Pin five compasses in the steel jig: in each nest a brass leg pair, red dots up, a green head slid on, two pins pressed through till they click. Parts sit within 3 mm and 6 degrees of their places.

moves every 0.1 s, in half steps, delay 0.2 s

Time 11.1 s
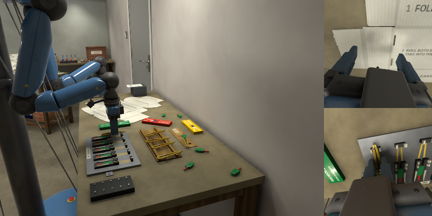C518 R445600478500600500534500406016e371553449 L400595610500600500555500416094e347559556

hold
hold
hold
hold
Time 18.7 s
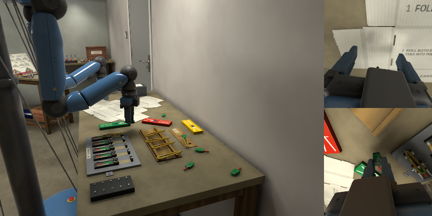C518 R454594496494600507481506402019e390559455 L400595610500600500555500416094e347559556

R421500438495462504500
R421500436493462506500
R421502438492462509500
R432502447493468511500
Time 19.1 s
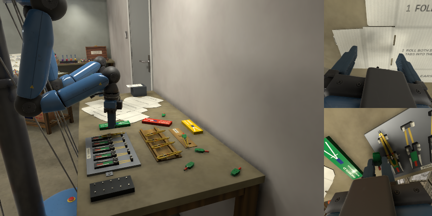C518 R438594483491600503507503400019e376555448 L400595610500600500555500416094e347559556

R446504458493476512500
R462508470495482512500
R475508480497488509500
R486504489497494505500
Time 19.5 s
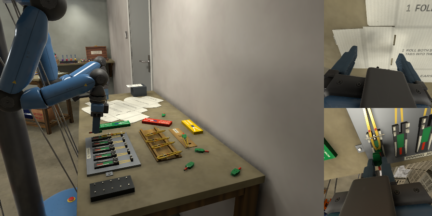C518 R424595472484599495529500404019e362548444 L400595610500600500555500416094e347559556

R495502497
hold
hold
R500510500
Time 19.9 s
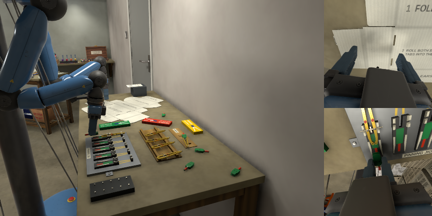C518 R422596471481598493533500406019e360547443 L400595610500600500555500416094e347559556

R500518500
R500518500
R502514499
R505508503
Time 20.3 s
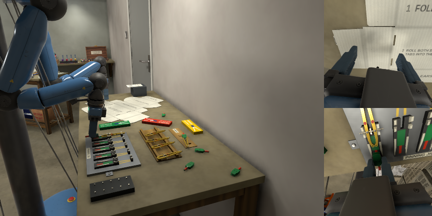C518 R422598471481598493533500406019e360547443 L400595610500600500555500416094e347559556

R512502505
R519500507
R523498508
R525498507
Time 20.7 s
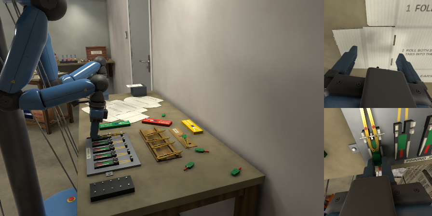C518 R424600471481598493533500406019e361548444 L400595610500600500555500416094e347559556

R523500508
R516500506
R509500503500500500510
R505500503502500499509
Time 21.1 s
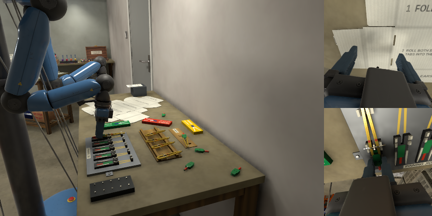C518 R429600473481598493533500406019e367551447 L400595610500600500555500416094e347559556

hold
R500498500
hold
hold
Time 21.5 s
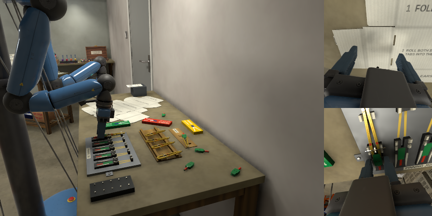C518 R430600473481598494533500406029e367551447 L400595610500600500555500416094e347559556

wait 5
R500502500
hold
hold
hold
R500490500501500496500
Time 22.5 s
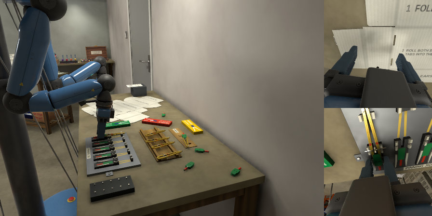C518 R430600473481598494533500406028e367551447 L400595610500600500555500416094e347559556

R502482501502500493500
R513478509503498491500
R528478519505496488500
R545484531507494488500
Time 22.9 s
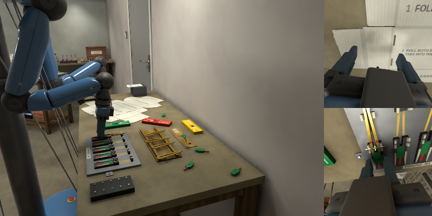C518 R431597474486599495533500406028e367551447 L400595610500600500555500416094e347559556

R556490540507494489500
R566496547506492492500
R574498551504490493500
R576498553502490493500
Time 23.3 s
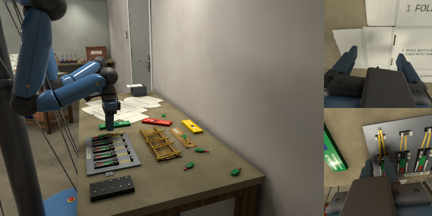C518 R443594482494600499538502408028e377555449 L400595610500600500555500416094e347559556

R575500555502490493500
R574500553503488495500
R574500553501488498500
R574498553499490498500
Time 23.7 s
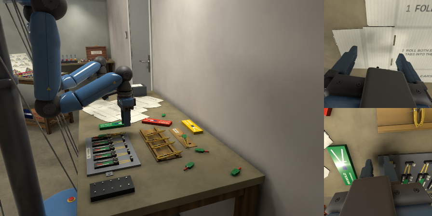C518 R460595495498600501546501411028e394559457 L400595610500600500555500416094e347559555

R572498552499490498500
R563500544499492498500
R550500533500494500500
R534498523500494500500
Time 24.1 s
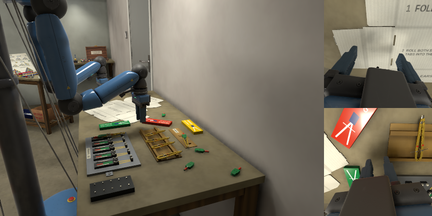C518 R474594505499600500552501415028e407559464 L400595610500600500555500416094e347559555

R522498517501496498500
R511498509
hold
hold
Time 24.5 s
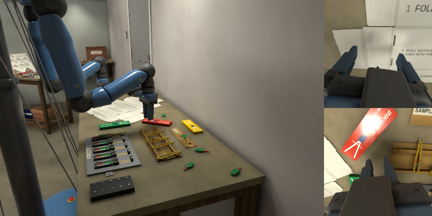C518 R481594510499600500555500416028e416558470 L400595610500600500555500416094e347559556

hold
B498493500
B496482500
R501500496500500500500 B493470501
B491461501
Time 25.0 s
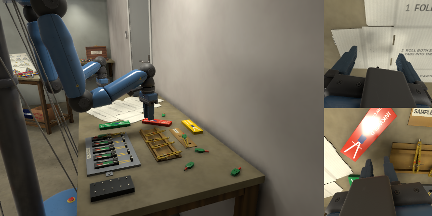C518 R482594507500600500555500416028e417558466 L401595608500600499555499416094e348559552

B490457500
B491459500
B493467500
B496478500
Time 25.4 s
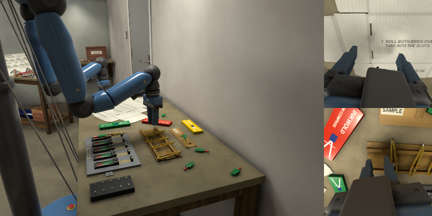C518 R489594488500600500555500416028e424558449 L408594589500600500555500417094e355559535

B498491500
hold
hold
hold
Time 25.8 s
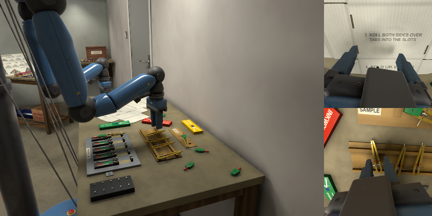C518 R491594483500600500555500416028e426558443 L410594584500600500555500417094e357559529

hold
hold
hold
hold
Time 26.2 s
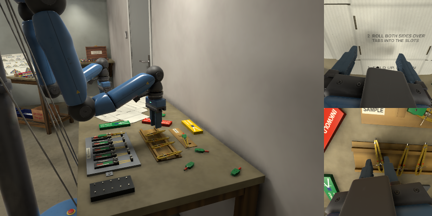C518 R491594484500600500555500416028e426558444 L410595585500600500555500417094e357559530

hold
hold
R501512502
R501524502
